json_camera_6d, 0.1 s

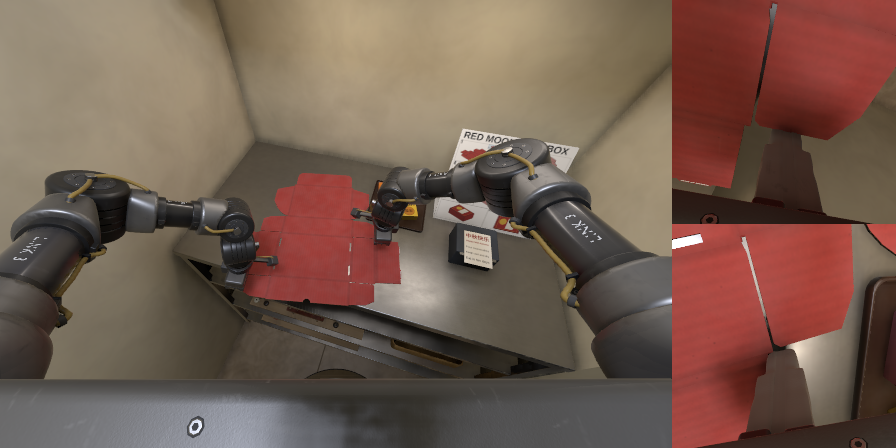R 141 41 865, 2 38 92, 7 -92 38, 0. L -285 170 781, -26 55 80, -7 81 -58, 0. Base. Head 0 54. Camera 1592, 0 -58 -81
{"right": {"position": [0.141, 0.041, 0.865], "rotation": [-0.997, -0.059, 0.044, 0.072, -0.922, 0.380], "gripper": 0.000}, "left": {"position": [-0.285, 0.170, 0.781], "rotation": [0.963, 0.205, 0.172, -0.069, 0.811, -0.581], "gripper": 0.000}, "base": [0.000, 0.000, 0.000], "head": [-0.001, 0.950]}

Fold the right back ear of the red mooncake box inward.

{"right": {"position": [0.134, 0.040, 0.867], "rotation": [-0.997, -0.066, 0.050, 0.082, -0.868, 0.490], "gripper": 0.000}, "left": {"position": [-0.285, 0.176, 0.777], "rotation": [0.963, 0.205, 0.172, -0.069, 0.811, -0.581], "gripper": 0.000}, "base": [0.000, 0.000, 0.000], "head": [0.002, 0.949]}
